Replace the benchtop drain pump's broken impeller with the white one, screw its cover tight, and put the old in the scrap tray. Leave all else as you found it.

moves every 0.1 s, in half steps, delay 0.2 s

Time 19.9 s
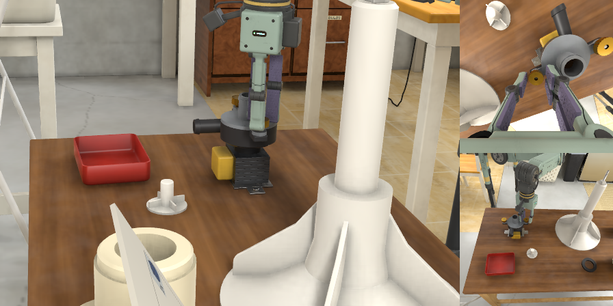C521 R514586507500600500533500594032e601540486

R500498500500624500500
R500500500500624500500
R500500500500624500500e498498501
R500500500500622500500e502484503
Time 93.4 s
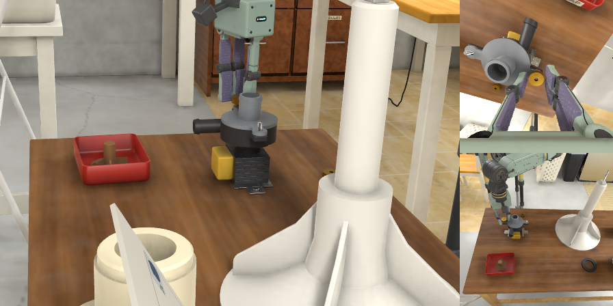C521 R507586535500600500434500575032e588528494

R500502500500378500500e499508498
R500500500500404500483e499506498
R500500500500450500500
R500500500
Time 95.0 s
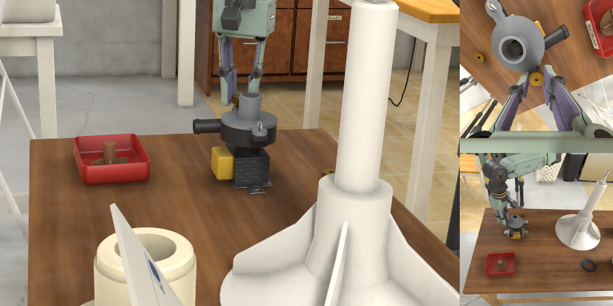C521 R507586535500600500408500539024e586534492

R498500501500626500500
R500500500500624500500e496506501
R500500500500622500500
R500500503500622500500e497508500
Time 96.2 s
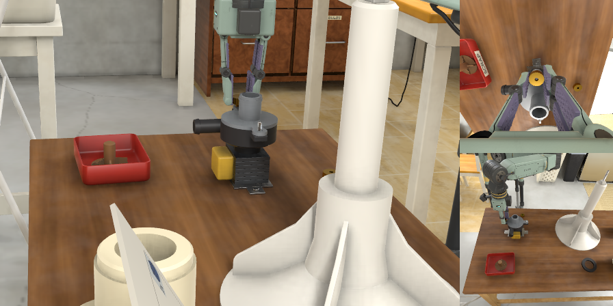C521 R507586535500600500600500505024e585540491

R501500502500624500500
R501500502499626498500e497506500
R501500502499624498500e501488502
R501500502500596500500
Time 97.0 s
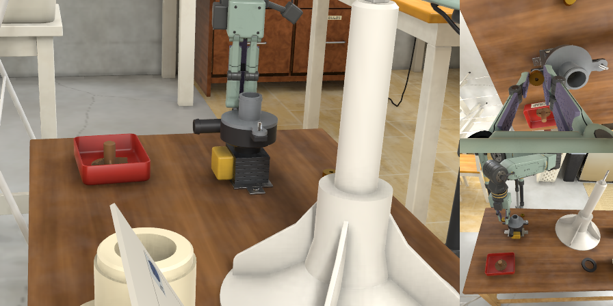C521 R507586535500600500506500400024e585540491

R500500500499500498510
R500500500499500498508
R500500500500500500500
hold
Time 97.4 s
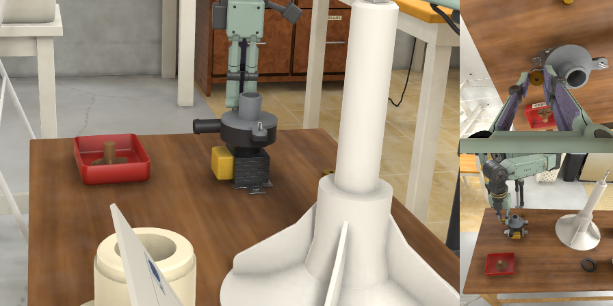C521 R507586535500600500505500400027e585540491

R500500500500472500500
R500500500500426500500
R500498500500390500500
R500498500500378500500
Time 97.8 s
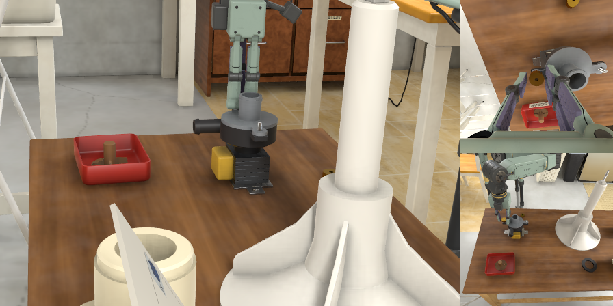C521 R507586535500600500519500402032e585539491

R500500500500374500500e510460507
R502500499500376500500
R500498500500378500500
R500500500500376500500e505478507
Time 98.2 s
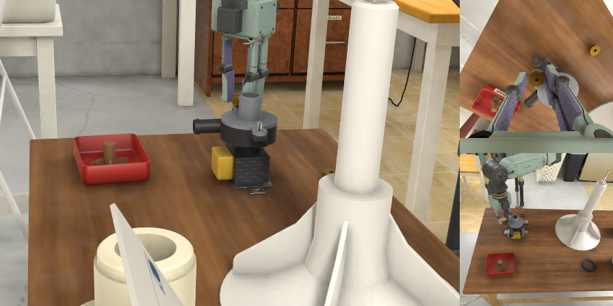C521 R507586535500600500588500452032e586533492

R500500500500378500500e501496502
R500500500498374501500
R500500500498374501500e500500500
R500500500500378500500e502502499
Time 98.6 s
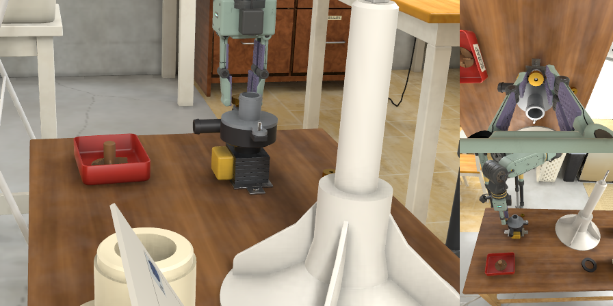C521 R507586535500600500592500538032e587528493

R500502500501376502500e500506497
R500498500500378500500e500500500
R500498500500376500500e500498500
R500500500500376500500e499506498
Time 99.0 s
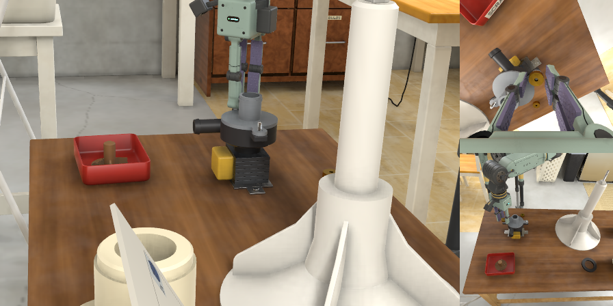C521 R507586535500600500528500596032e588528494

R500500500500378500500
R500500500500376500500e499506498
R500500500500374500500
R500502500500376500500e499506498
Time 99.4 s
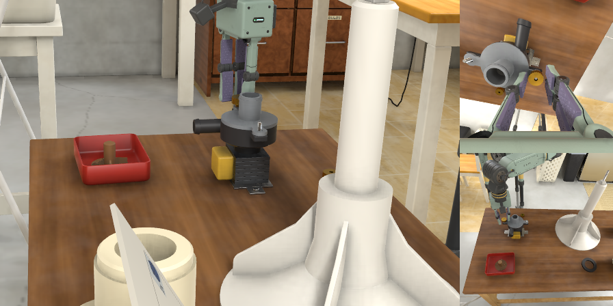C521 R507586535500600500442500582032e588527494

R500500500499376498500e497504500
R500500500500378500500
R500500500500402500483e501494502
R500498500500452500500
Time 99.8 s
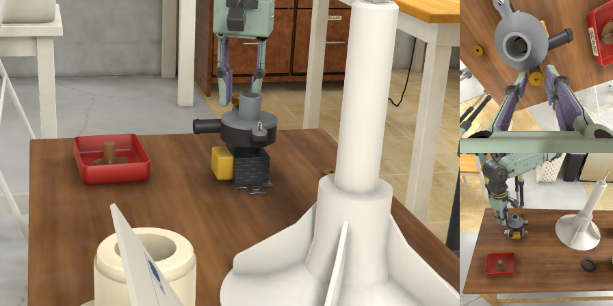C521 R507586535500600500400500505032e588528493

hold
R500500500
hold
hold
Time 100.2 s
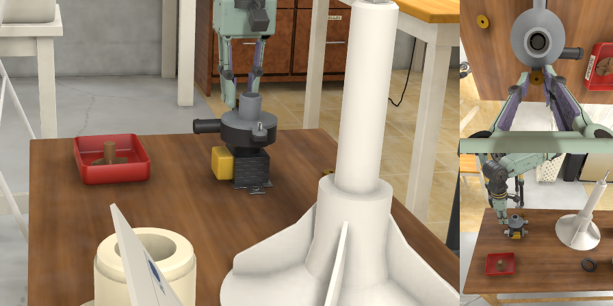C521 R507586535500600500404500473024e588527494

hold
hold
R500500500500526500500
R500500500500574500500
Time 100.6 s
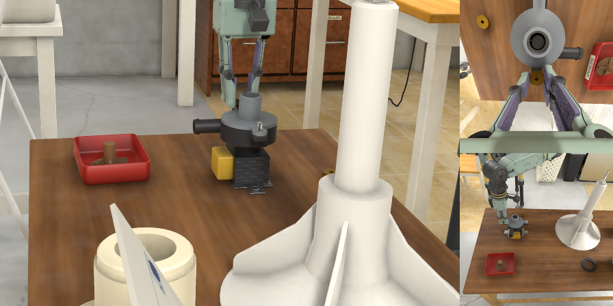C521 R507586535500600500404500473024e588527494

R500500500500610500500
R500500500500622500500
R500500500500624500500
R498500501500626500500e490540493
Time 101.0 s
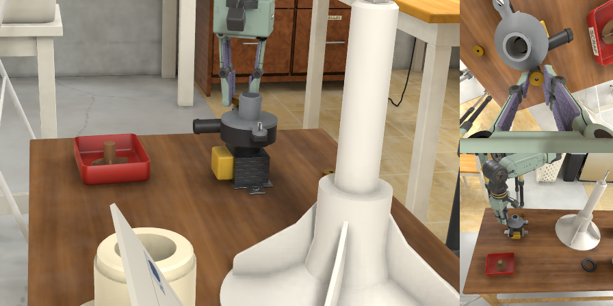C521 R507586535500600500404500528024e587531493

R498500501500622500500
R498500501500622500500
R498500501500624500500
R498500501502624499500e498498501
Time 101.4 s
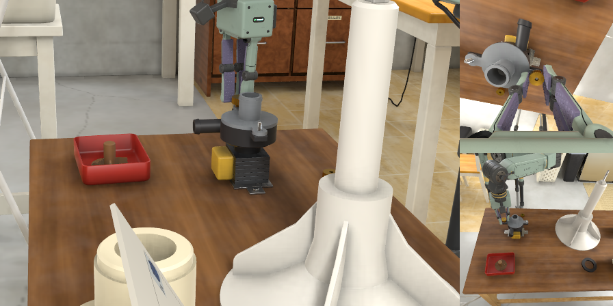C521 R508586535500600500463500593024e585538491

R498500501502624499500
R500500503500626500500
R500500503500624500500e504494499
R500500503502624499500
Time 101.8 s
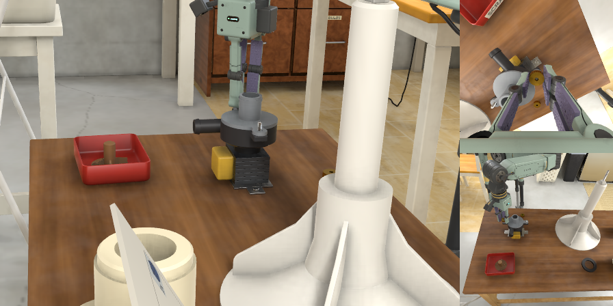C521 R507586535500600499549500587024e585540491

R500500503502624499500e499508498
R501500502502624499500e504494499
R501500502502626499500e501490502
R501500502502624499500
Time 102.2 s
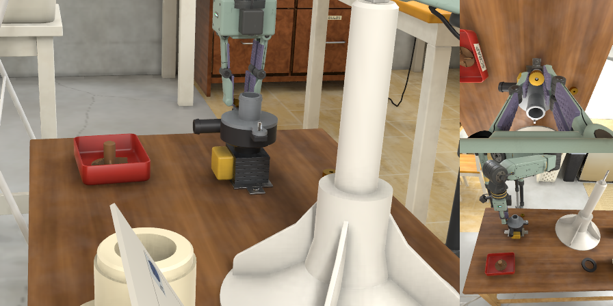C521 R507586535500600499599500516024e585541491

R501500502502622499500e498500501
R501500502500624500500e501492502
R501500502500622500500
R501500502499622498500
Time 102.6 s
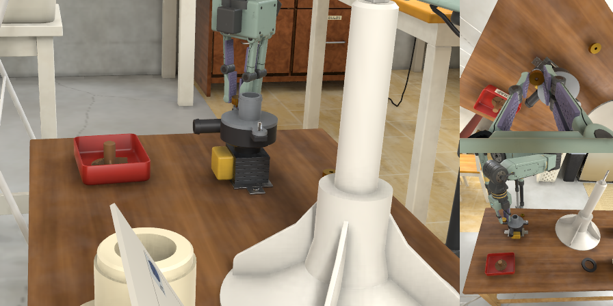C521 R507587535500600500573500432024e585540491

R501500502499598498500
R500500500500552500500
hold
R500500500500504500500
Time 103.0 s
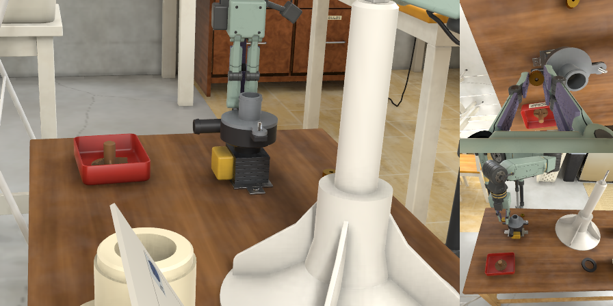C521 R507587535500600500508500400024e584543491

hold
R500500500500502500510
hold
R500500500500502500500
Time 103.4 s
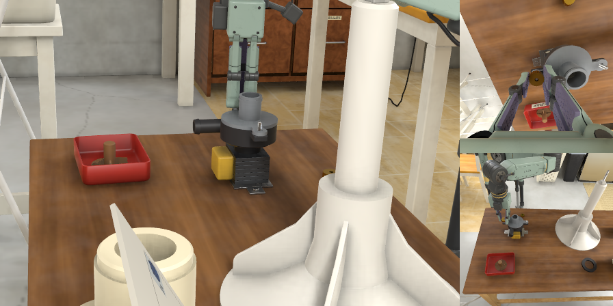C521 R507587535500600500506500400024e584543491

hold
R500492500500500500504e502480503
R500478500e509456506
R510464500500488500500e516448506
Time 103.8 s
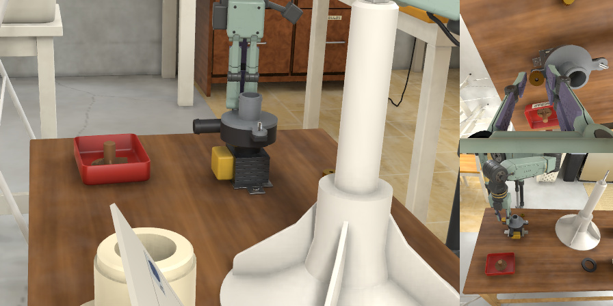C521 R507586535500600500505500400035e584543491

R527462500500466500500e530456501
R549472500500436500500
R566486497500406500500
R575500488500386500500e578480486
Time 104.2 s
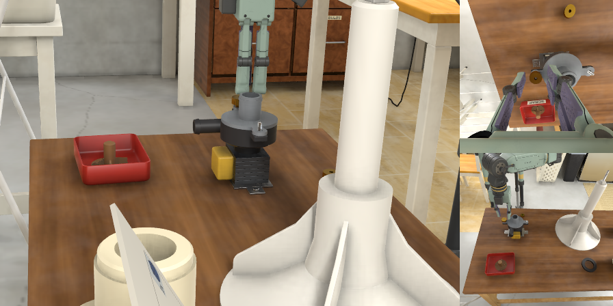C521 R511580535500600500522500402038e588534491

R577514480502382499500e584486487
R572524473502382499500
R568532468500378500500
R560540464500380500500e580494499
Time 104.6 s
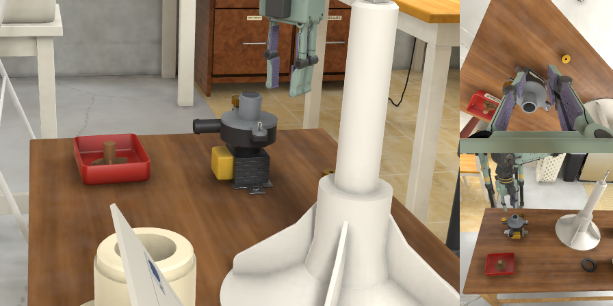C521 R527581532500600500586500448038e603529489

R553546460502380499500e570516495
R543554464502380499500e555532491
R532562470500382500500e541522495
R522562479500396500500
